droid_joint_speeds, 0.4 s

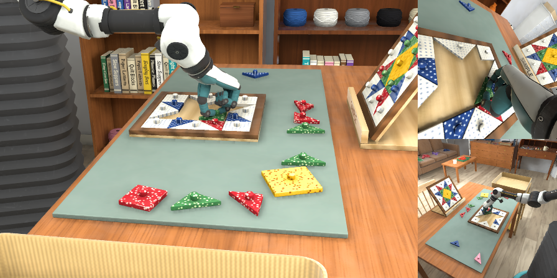R joints 30 34 57 57 -65 -51, 529 -470 24, 0 0 -100, 89 45 0, 3, tips 18 34 106, 19 58 108, 6 44 64, -10 42 57, -22 41 52. Torso joints 361. Base. Camera 332 -1500 414, 15 91 -39, 98 -18 -3

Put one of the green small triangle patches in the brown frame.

[0.07, -0.01, -0.13, 0.00, 0.01, -0.08, 1.00, 0.000, 0.000, 0.000, 0.000, 0.000, 0.000, 0.000, 0.000, 0.000, 0.000, 0.000, 0.000, 0.000, 0.000, 0.000, 0.000, 0.000, 0.000, 0.000]
